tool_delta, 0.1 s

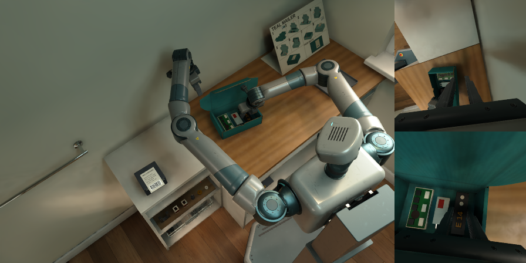R 148 1435 1036, -12 95 28, 92 0 40, 39. L -100 1215 1037, 19 98 9, -46 1 89, 30. Base. Camera 1455, -7 84 55, 100 9 0

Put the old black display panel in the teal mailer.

R500500500501500500515 B500500500
